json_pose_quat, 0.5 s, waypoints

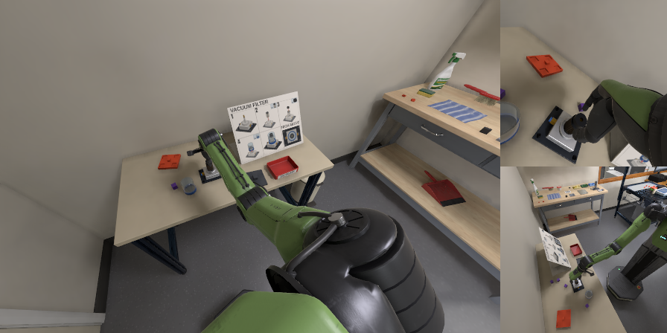R 688 -242 955, 0 0 -100, 97 -22 0, 26, tips 15 18 124, 15 76 125, 6 44 75, -10 40 66. Head -38 48. Camera 112 -49 1544, 53 -41 -74, -62 -79 0
{"arm": {"position": [0.688, -0.242, 0.955], "rotation": [0.001, 0.783, 0.623, 0.001], "gripper": 0.026, "thumb": [0.015, 0.018, 0.124], "index": [0.015, 0.076, 0.125], "middle": [0.006, 0.044, 0.075], "ring": [-0.010, 0.040, 0.066]}, "head": [-0.664, 0.838]}

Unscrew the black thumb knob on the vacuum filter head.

{"arm": {"position": [0.688, -0.243, 0.953], "rotation": [0.001, 0.782, 0.623, 0.001], "gripper": 0.018, "thumb": [0.015, 0.024, 0.124], "index": [0.015, 0.072, 0.125], "ring": [-0.010, 0.040, 0.067]}, "head": [-0.661, 0.838]}
